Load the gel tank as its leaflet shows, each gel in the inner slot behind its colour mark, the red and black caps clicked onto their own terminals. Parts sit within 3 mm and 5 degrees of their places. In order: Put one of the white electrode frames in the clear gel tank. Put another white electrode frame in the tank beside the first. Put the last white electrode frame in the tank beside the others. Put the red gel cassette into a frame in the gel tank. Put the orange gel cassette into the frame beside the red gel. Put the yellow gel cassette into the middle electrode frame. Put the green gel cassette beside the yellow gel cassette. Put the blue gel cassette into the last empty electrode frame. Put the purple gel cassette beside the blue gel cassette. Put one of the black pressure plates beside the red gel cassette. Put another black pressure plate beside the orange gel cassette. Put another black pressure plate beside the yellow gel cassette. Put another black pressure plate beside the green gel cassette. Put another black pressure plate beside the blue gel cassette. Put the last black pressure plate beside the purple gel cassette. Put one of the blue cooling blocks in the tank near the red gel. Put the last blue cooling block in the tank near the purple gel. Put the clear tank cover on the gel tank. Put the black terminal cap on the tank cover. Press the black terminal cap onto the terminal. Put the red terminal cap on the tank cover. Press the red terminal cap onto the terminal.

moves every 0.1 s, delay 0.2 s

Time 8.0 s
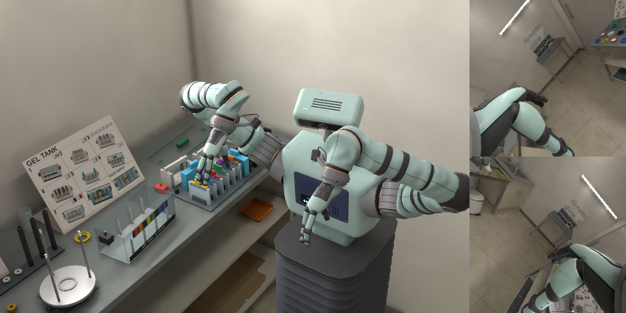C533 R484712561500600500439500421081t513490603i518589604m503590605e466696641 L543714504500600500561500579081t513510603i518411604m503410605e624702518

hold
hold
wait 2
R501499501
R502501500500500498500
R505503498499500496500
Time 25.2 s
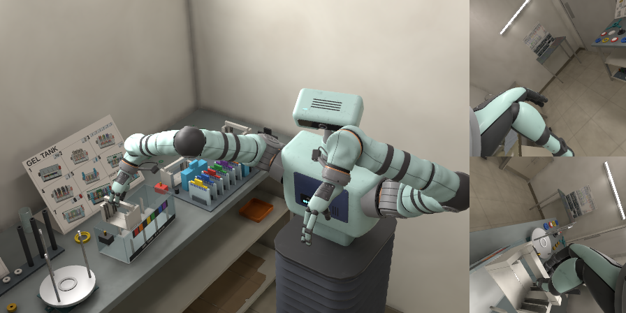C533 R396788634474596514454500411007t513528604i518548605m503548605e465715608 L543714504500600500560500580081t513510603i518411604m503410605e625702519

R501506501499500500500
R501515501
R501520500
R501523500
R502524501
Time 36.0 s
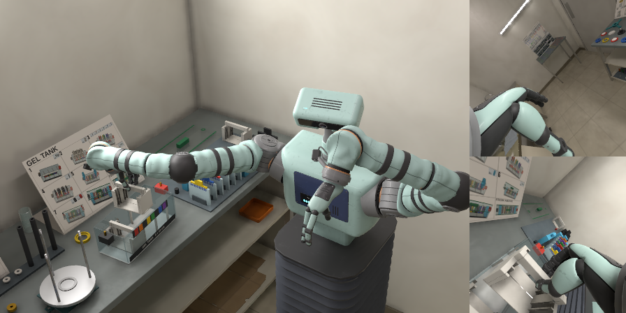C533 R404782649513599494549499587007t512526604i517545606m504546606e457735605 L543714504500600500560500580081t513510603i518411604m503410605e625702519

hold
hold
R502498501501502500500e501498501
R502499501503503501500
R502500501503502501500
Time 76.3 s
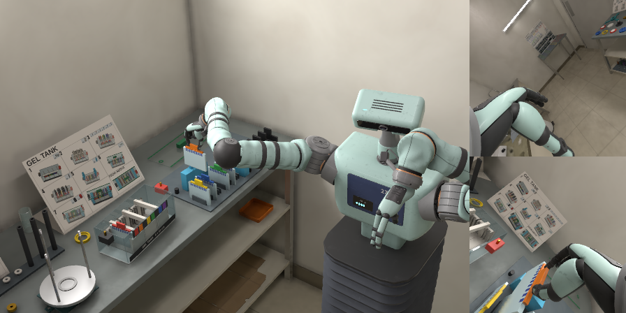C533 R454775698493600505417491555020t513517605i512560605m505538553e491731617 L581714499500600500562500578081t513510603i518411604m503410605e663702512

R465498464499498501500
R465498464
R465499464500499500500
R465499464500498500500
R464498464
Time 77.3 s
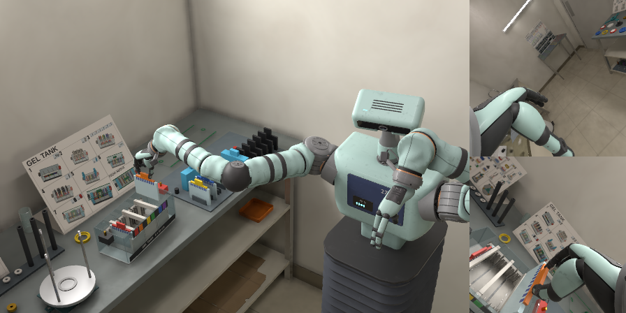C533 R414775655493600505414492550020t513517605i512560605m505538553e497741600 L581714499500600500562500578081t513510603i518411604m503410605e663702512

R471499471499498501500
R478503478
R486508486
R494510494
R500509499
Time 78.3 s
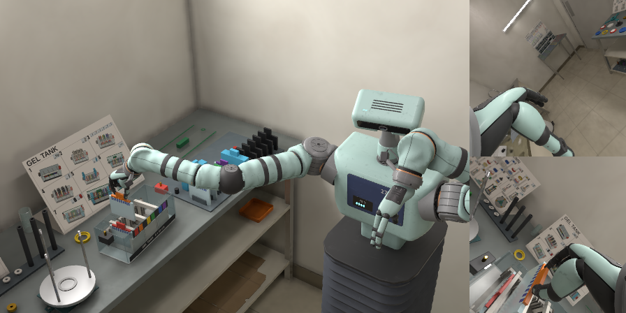C533 R397781637492600504413491548020t513517605i512560605m505538553e492748607 L581714499500600500562500578081t513510603i518411604m503410605e663702512

hold
hold
hold
hold
R502500501499499499500t500512498e499497503
R502504501e498498503
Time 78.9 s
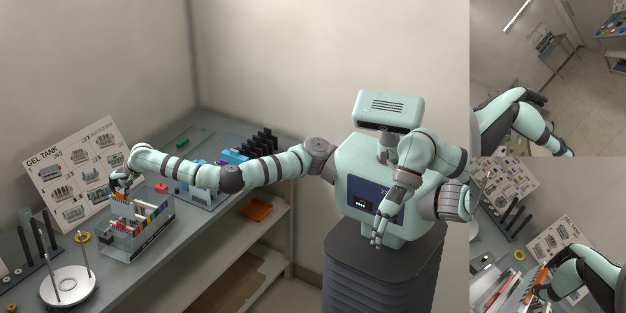C533 R397781637492600504413491548020t513517605i512560605m505538553e492748607 L581714499500600500562500578081t513510603i518411604m503410605e663702512

R502510501
R502516501
R502517500
R502515500
R502511501
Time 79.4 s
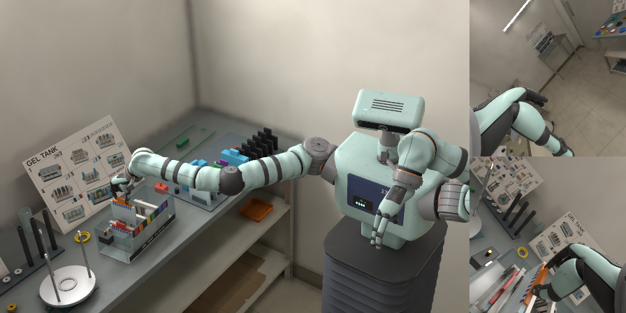C533 R398787638493600503412493547020t512517605i512560605m505538553e492750607 L581714499500600500562500578081t513510603i518411604m503410605e663702512

R502507501
R502505501
R501504500
R501502500
hold
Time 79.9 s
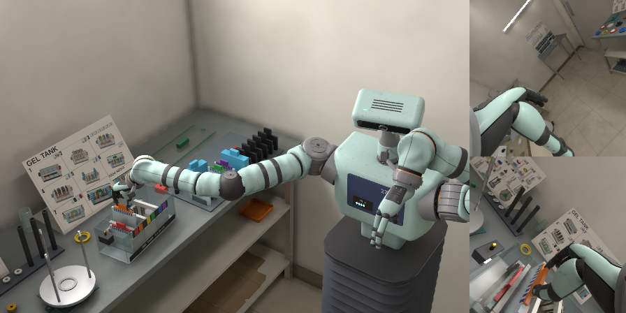C533 R398793638493600503412492547020t512517605i512560605m505538553e492754606 L581713499500600500562500578081t513510603i518411604m503410605e663702512

hold
hold
R502506500
R502515500499501499500
R502521501
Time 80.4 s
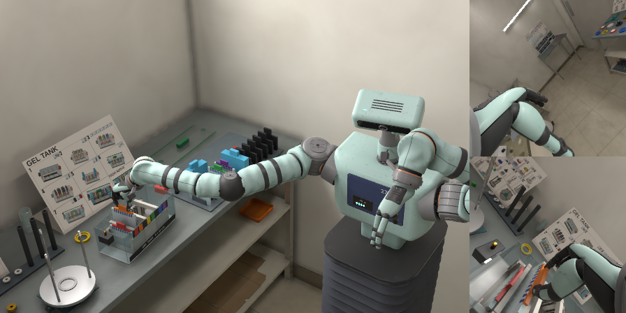C533 R397794638493600503412492547020t512517605i512560605m505538553e492755607 L581714499500600500562500578081t513510603i518411604m503410605e663702512

R501523501
R501520500
R502514500t500509498i501491498
R502506501t500503500i500497500
R502500501t500499500i500501500
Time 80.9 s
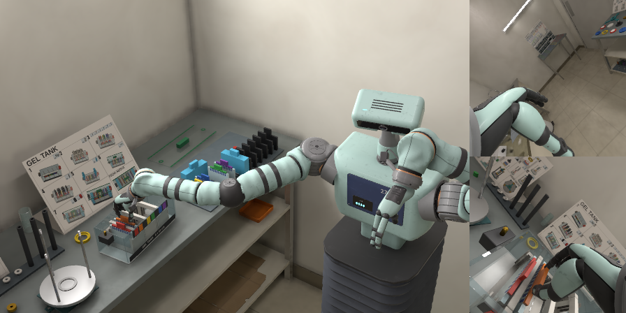C533 R397807638494600502413494548020t512517605i512560605m505538553e492761608 L581714499500600500562500578081t513510603i518411604m503410605e663702512

Rt500499500i500501500
R502498500t500498500i500502500
Rt500498500i500502500
Rt500495500i500506500m500500502
Rt501497500i501504500m500499505
Rm500498506
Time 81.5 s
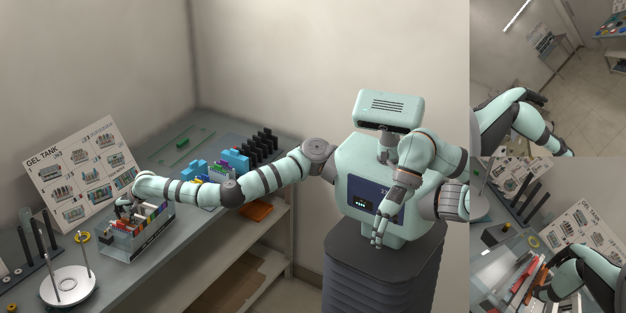C533 R398808638494600502413494548024t512514605i512563605m505538553e492763608 L581714499500600500562500578081t513510603i518411604m503410605e663702512

Rm500499506
Rm500500505
hold
R502494501
R502481501
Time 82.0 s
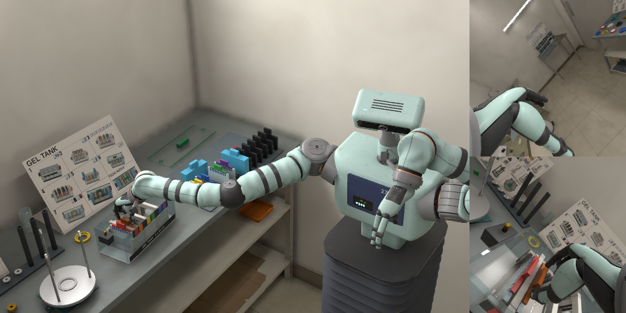C533 R398808638494600502413494548028t513511605i513567605m505536560e492763608 L581714499500600500562500578081t513510603i518411604m503410605e663702512

R505468503m500500501
R514461511500501501500e504476488
R525462520e507475484
R534473527501502500500e509481483
R540482532501503500500
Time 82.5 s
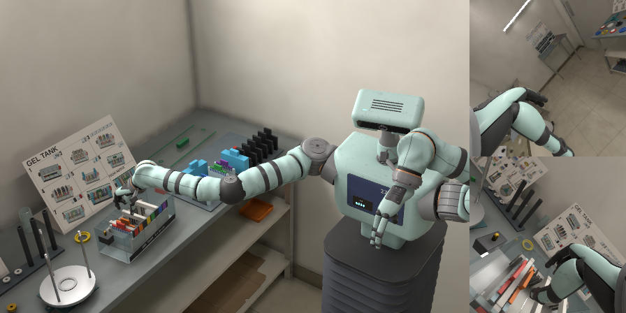C533 R400797640493600502413493549028t513511605i513567605m505536562e493756605 L581714499500600500562500578081t513510603i518411604m503410605e663702512

R542487535
R542487535501502499500
R542487535501503499500
R542487535501503499500
R542487535501503500500
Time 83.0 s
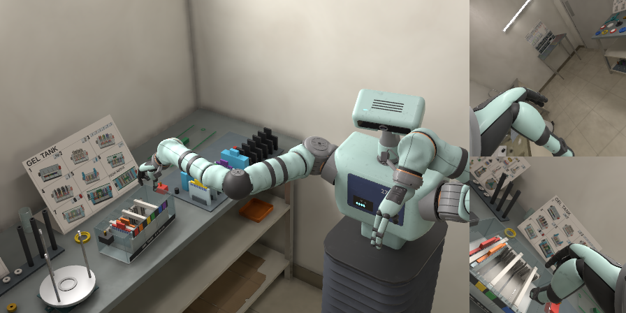C533 R420786658493600503415492552028t513511605i513567605m505536562e498747598 L581714499500600500562500578081t513510603i518411604m503410605e663702512

R542486536500503500500
R542486536500503499500
R542489536501503499500
R541496535501503500500
R537508531
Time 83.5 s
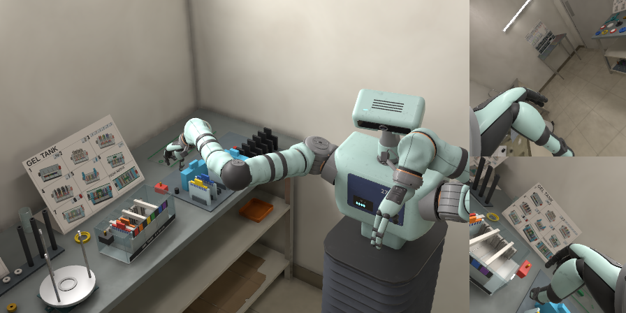C533 R442779679493600504418492556028t513511605i513567605m505536562e497739601 L581714499500600500562500578081t513510603i518411604m503410605e663702512

R526527522
R515541513500501499500
R507541506
R503535502
R501525500
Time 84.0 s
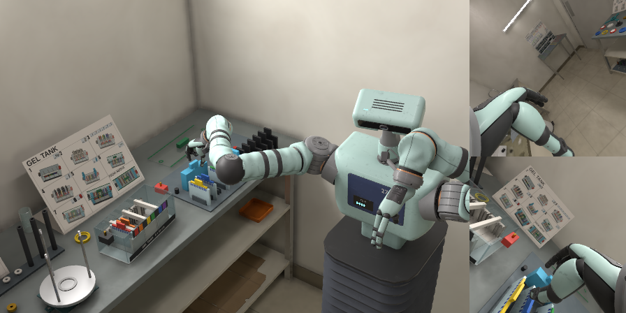C533 R457790693493600505419491558028t513511605i513567605m505536562e492742609 L581713499500600500562500578081t513510603i518411604m503410605e663702512

R501515500
R502506500
hold
hold
hold
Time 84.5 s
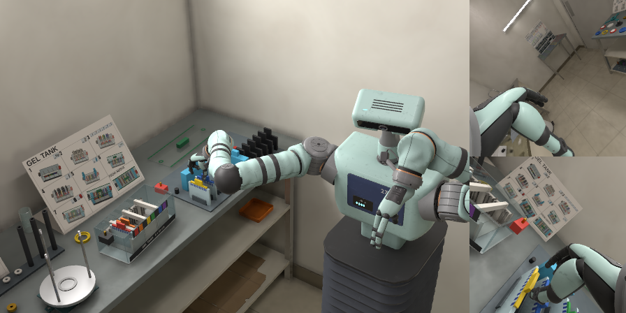C533 R458803694493600505419492559028t513511605i513567605m505536562e491750610 L581714499500600500562500578081t513510603i518411604m503410605e663702512

hold
hold
R500499500
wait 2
R501504500
R501510500
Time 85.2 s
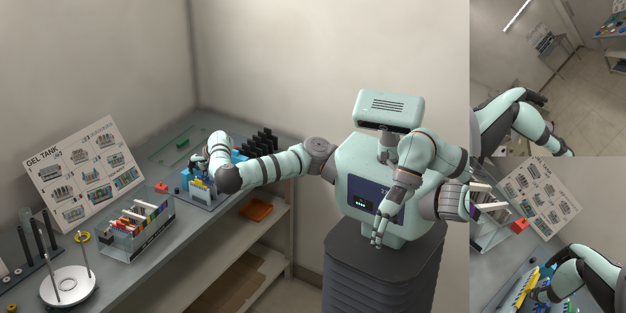C533 R458803693493600505420492559028t513511605i513567605m505536562e491750610 L581714499500600500562500578081t513510603i518411604m503410605e663702512

R501512501
R501510501t500503500i500497500
R501506500t500505500i500495500
R501503500t500505500i500495500
Rt500505500i500495500
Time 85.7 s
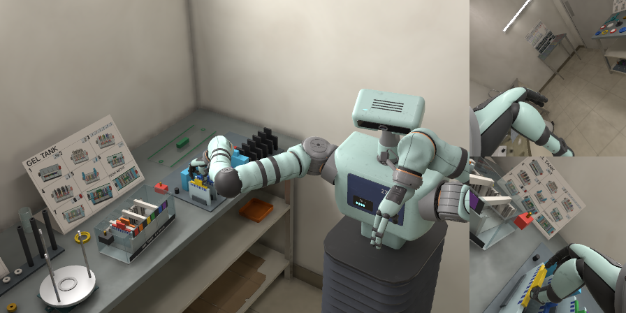C533 R457809693493600505420492559026t513512605i513566606m505536562e491754610 L581714499500600500562500578081t513510603i518411604m503410605e663702512

Rt500505500i500494500
Rt500502499i500497499
Rt500505499i500494499m500500499
Rt500510498i501490498m500500497
Rt501511498
R501496500t501512498i502489498m500500497
R501486500t501512498m500500497
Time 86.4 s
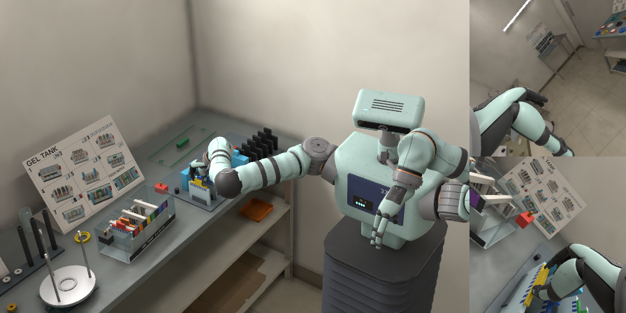C533 R457809693493600505420492559020t513516604i513560605m505536561e491754610 L581714499500600500562500578081t513510603i518411604m503410605e663702512

R501473500
R501461500m500500497
R501452500
R498449498
R493451493i500488497m500500498
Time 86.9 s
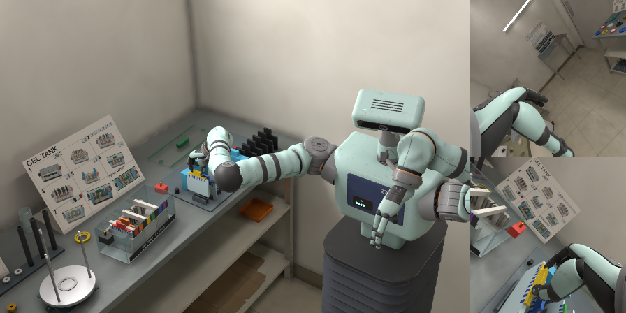C533 R457799693493600505419492559019t513517604i513560605m506536557e491748609 L581714499500600500562500578081t513510603i518411604m503410605e663702512

R482459485500499501500
R471469477500498501500
R464482472500498500500i502489498m500501498
R461493470500497500500
R461498469
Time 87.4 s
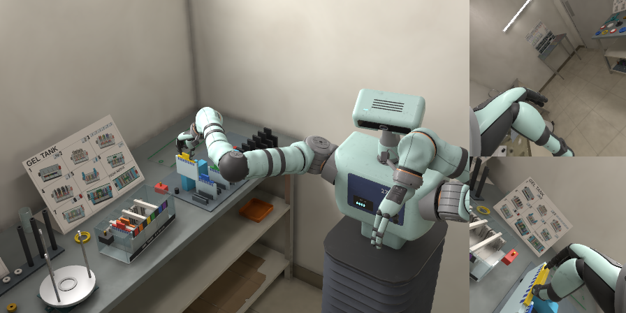C533 R447775685493600505419491557019t513517605i512560605m506536554e495736605 L581714499500600500562500578081t513510603i518411604m503410605e663702512

R460499469500498501500
R461500469500497501500
R461500469500497501500
R461499469500497501500
R461499469
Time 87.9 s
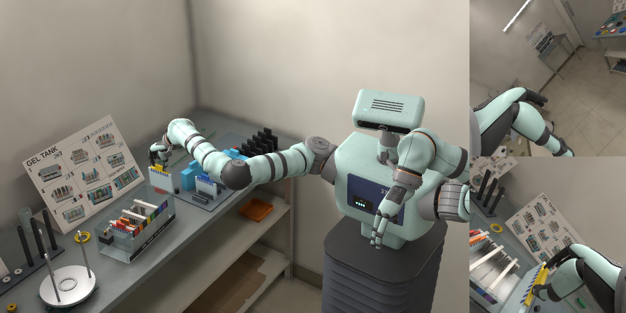C533 R425774666493600505416492554020t513517605i513560605m506537553e497740600 L581714499500600500562500578081t513510603i518411604m503410605e663702512

R464500472499498501500
R469500475499497501500
R477505482
R485509488
R494510495
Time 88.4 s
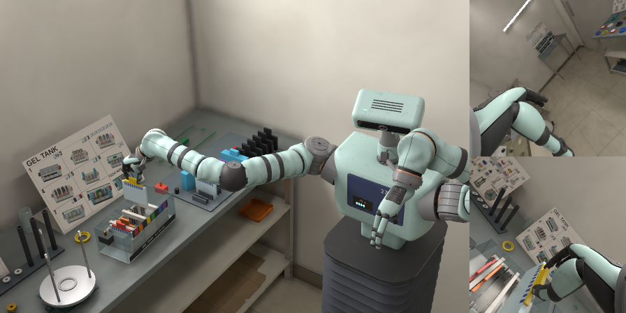C533 R406775649493600505414491550020t513517605i513560605m506537553e494743604 L581714499500600500562500578081t513510603i518411604m503410605e663702512

R499509499e500504500
R502505501
hold
hold
hold
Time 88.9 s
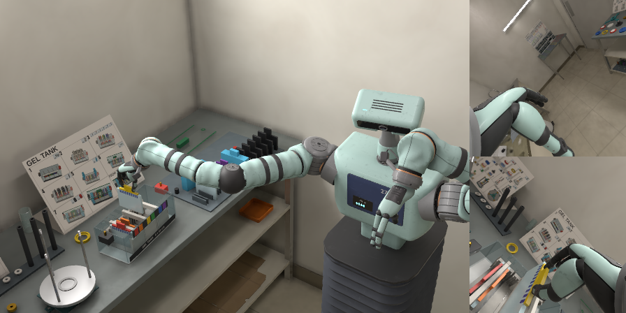C533 R403781647492600504414491550020t513517605i513560605m506537553e493746605 L581714499500600500562500578081t513510603i518411604m503410605e663702512

hold
R501501500
R501506500499500499500
R502512500
R502516501
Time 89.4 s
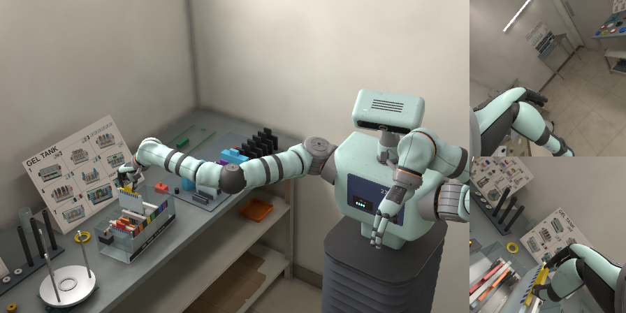C533 R403781647492600504414491550020t513517605i513560605m506537553e493747605 L581714499500600500562500578081t513510603i518411604m503410605e663702512

R501516501
R502515500
R502510500
R502506500
R502505500
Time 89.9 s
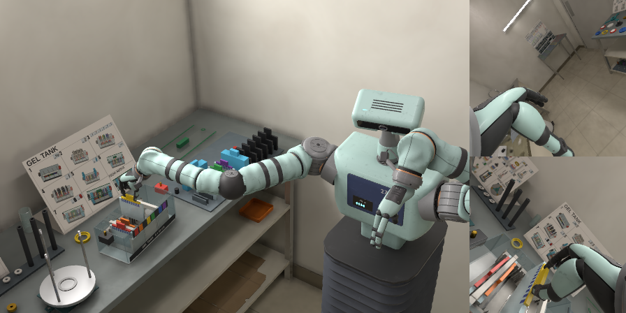C533 R403791647493600503414492550020t513517605i513560605m506537553e493752605 L581714499500600500562500578081t513510603i518411604m503410605e663702512

R502505501
R501502501
R501499500
hold
hold
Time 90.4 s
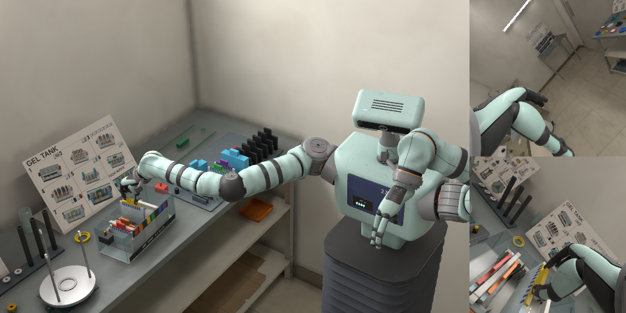C533 R403794647493600503414492550020t513517605i513560605m506537553e493754605 L581714499500600500562500578081t513510603i518411604m503410605e663702512

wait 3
R502497501
hold
hold
R502498500
hold
R502503500
R502511500t502512498
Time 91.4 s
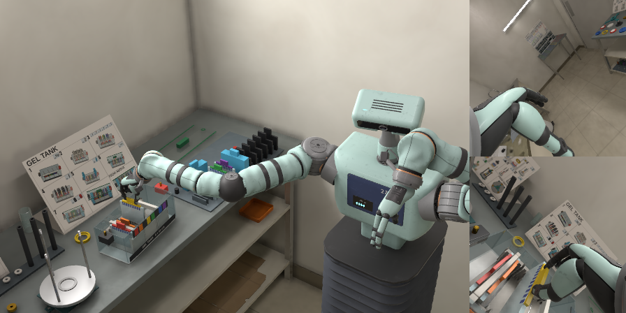C533 R403794647493600503414492550020t513517605i513560605m506537553e493754605 L581714499500600500562500578081t513510603i518411604m503410605e663702512

R502518500500500501500
R501523500
R501522501
R502517501
R502510500t500506499i500494499
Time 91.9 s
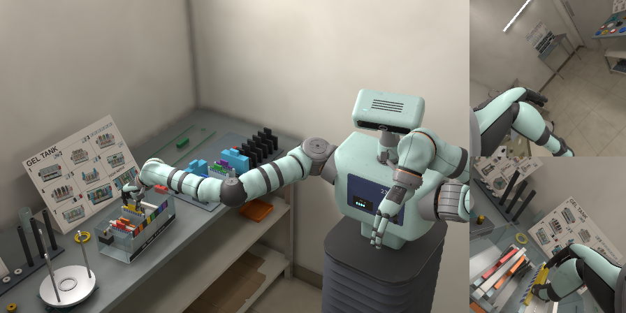C533 R403802647492600503414492550020t513517605i513560605m506537553e494760605 L581714499500600500562500578081t513510603i518411604m503410605e663702512

R502504500t499500500i499500500
Rt500499500i500501500
R501498500t500498500i500502500
Ri501502500
Rt500497500i500502500
Rt500496500i500504500m500499504
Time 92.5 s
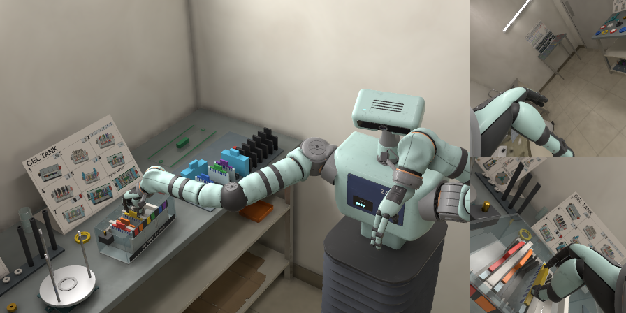C533 R403808647492600503414492550023t513515605i513563606m506537553e494763605 L581714499500600500562500578081t513510603i518411604m503410605e663702512

Rt500497500m500499506
Rm500499506
Rm500500505
Rm500500504
R502489501
R502475501
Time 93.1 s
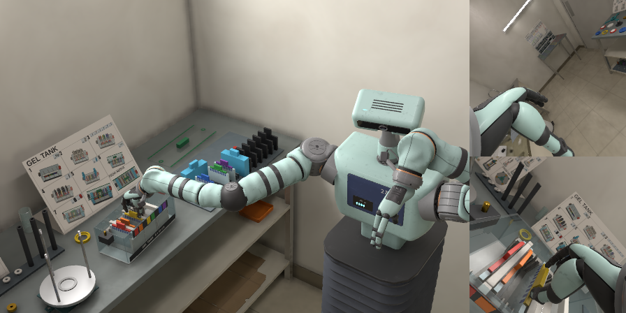C533 R403808647492600503414492550028t513511605i513567606m506536559e494763605 L581714499500600500562500578081t513510603i518411604m503410605e663702512

R507463505e500476496
R514455511
R523458519
R531468527501502500500m500500501
R536479532
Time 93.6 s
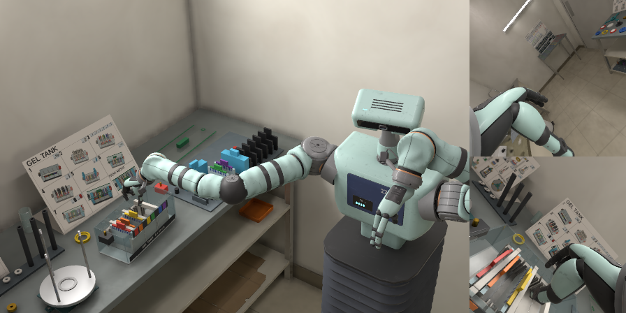C533 R405794649492600503414492550028t513511605i513567606m506536562e494754603 L581713499500600500562500578081t513510603i518411604m503410605e663701512

R539488535500502499500
R541492536500502499500
R541492537
R541492537501502499500e497488508
R541492536
